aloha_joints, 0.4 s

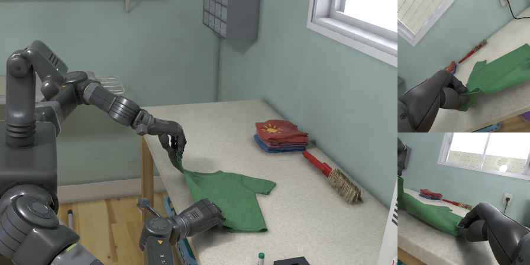R joints 61 38 -80 125 -18 -57 101, 496 12 894, 53 53 -66, 76 5 65, 0, tips 15 40 125, 21 54 126, 4 50 127, -13 47 122, -28 49 109. L joints 109 69 -92 139 46 -79 78, 459 243 978, 30 3 -95, -95 -7 -31, 0, tips 14 -40 125, 22 -51 126, 4 -50 126, -12 -47 122, -28 -48 110. Torso joints 214. Base. Camera 131 -1046 1638, 27 88 -40, 96 -28 3
[1.897, 1.202, -1.611, 2.427, 0.801, -1.382, 1.370, 0.00, 0.014, -0.040, 0.125, 0.022, -0.051, 0.126, 0.004, -0.050, 0.126, -0.012, -0.047, 0.122, -0.028, -0.048, 0.110, 1.064, 0.660, -1.400, 2.181, -0.313, -0.998, 1.764, 0.00, 0.015, 0.040, 0.125, 0.021, 0.054, 0.126, 0.004, 0.050, 0.127, -0.013, 0.047, 0.122, -0.028, 0.049, 0.109, 0.214, 0.000, 0.000, 0.000]

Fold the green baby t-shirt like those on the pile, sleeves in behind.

[1.890, 1.206, -1.615, 2.441, 0.838, -1.403, 1.388, 0.00, 0.017, -0.060, 0.117, 0.020, -0.038, 0.121, 0.005, -0.043, 0.123, -0.012, -0.047, 0.122, -0.028, -0.048, 0.110, 1.059, 0.667, -1.422, 2.193, -0.347, -1.010, 1.762, 0.00, 0.017, 0.060, 0.117, 0.020, 0.041, 0.122, 0.005, 0.042, 0.124, -0.013, 0.047, 0.122, -0.028, 0.049, 0.109, 0.216, 0.000, 0.000, 0.000]
